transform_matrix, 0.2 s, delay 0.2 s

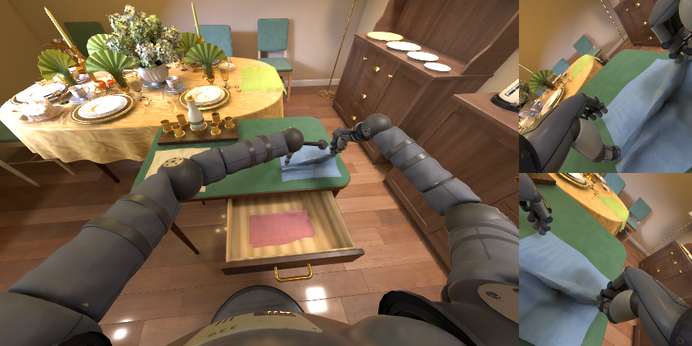R 629 -376 852, 1 0 -100, 100 4 1, 0, tips 15 38 123, 22 50 126, 3 44 124, -13 47 122, -27 49 109. L 635 -177 848, 14 0 -99, -97 20 -14, 65, tips 15 -6 125, 21 -87 125, 4 -86 125, -12 -87 122, -27 -88 110. Base. Head -6 50. Camera 127 -8 1350, 64 -7 -77, -11 -99 0
right matrix: -0.043 0.999 0.005 0.629 0.999 0.043 0.005 -0.376 0.004 0.005 -1.000 0.852; gripper: 0.000; thumb: 0.015 0.038 0.123; index: 0.022 0.050 0.126; middle: 0.003 0.044 0.124; ring: -0.013 0.047 0.122; little: -0.027 0.049 0.109
left matrix: -0.196 -0.971 0.139 0.635 -0.980 0.198 -0.001 -0.177 -0.027 -0.137 -0.990 0.848; gripper: 0.065; thumb: 0.015 -0.006 0.125; index: 0.021 -0.087 0.125; middle: 0.004 -0.086 0.125; ring: -0.012 -0.087 0.122; little: -0.027 -0.088 0.110
base: 0.000 0.000 0.000
head: -0.105 0.871

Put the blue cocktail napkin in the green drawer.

right matrix: -0.043 0.999 0.005 0.628 0.999 0.043 0.005 -0.376 0.004 0.005 -1.000 0.852; thumb: 0.018 0.065 0.111; index: 0.019 0.032 0.117; middle: 0.005 0.040 0.121; little: -0.027 0.050 0.109
left matrix: -0.196 -0.970 0.142 0.601 -0.980 0.198 0.000 -0.174 -0.028 -0.139 -0.990 0.851; thumb: 0.015 -0.007 0.124; index: 0.021 -0.088 0.125; little: -0.028 -0.089 0.109
head: -0.107 0.871
